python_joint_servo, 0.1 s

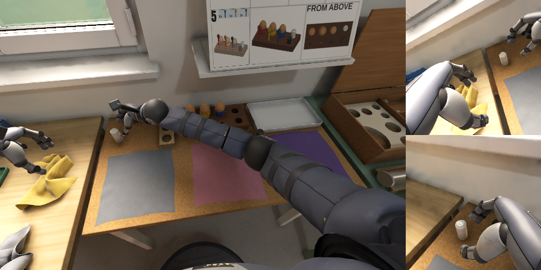R joints 54 0 -64 72 -147 46 -113, 597 204 112, -5 61 -79, 98 18 7, 51, tips 15 14 124, 24 80 125, 6 80 125, -10 40 66, -21 39 60. L joints 79 95 -80 133 65 -58 59, 430 350 213, 3 -17 -98, -98 -17 0, 65, tips 15 -7 124, 24 -87 125, 6 -87 125, -10 -40 66, -21 -39 59. Torso joints 665. Base. Head -10 52. Camera 124 -13 610, 61 -11 -79, -17 -98 0
right.servo_j([0.935, -0.005, -1.121, 1.252, -2.570, 0.801, -1.981])
right.gripper.move(0.051)
right.move_thumb(0.015, 0.014, 0.124)
right.move_index(0.024, 0.080, 0.125)
right.move_middle(0.006, 0.080, 0.125)
right.move_ring(-0.010, 0.040, 0.066)
right.move_little(-0.021, 0.039, 0.060)
left.servo_j([1.380, 1.657, -1.402, 2.322, 1.136, -1.016, 1.029])
left.gripper.move(0.065)
left.move_thumb(0.015, -0.007, 0.124)
left.move_index(0.024, -0.087, 0.125)
left.move_middle(0.006, -0.087, 0.125)
left.move_ring(-0.010, -0.040, 0.066)
left.move_little(-0.021, -0.039, 0.059)
torso.move(0.665)
base.move(0.000, 0.000, 0.000)
head.move(-0.174, 0.908)

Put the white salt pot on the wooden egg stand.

right.servo_j([1.000, -0.078, -1.186, 1.094, -2.528, 0.718, -1.966])
right.move_index(0.024, 0.081, 0.125)
right.move_ring(-0.011, 0.040, 0.066)
left.servo_j([1.381, 1.657, -1.401, 2.321, 1.139, -1.017, 1.028])
left.gripper.move(0.066)
left.move_thumb(0.015, -0.006, 0.125)
left.move_index(0.023, -0.087, 0.125)
